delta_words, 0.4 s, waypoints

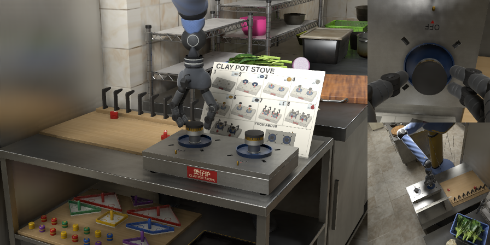R 26 527 1730, 0 100 0, -87 0 49, 65, tips 0 -45 177, 15 43 178, -15 43 178. Base. Camera 1450, -1 29 96, 100 2 0

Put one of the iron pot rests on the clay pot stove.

R left 8 up 28 away 25 close 26t500515500i500486500m500486500 B500500501
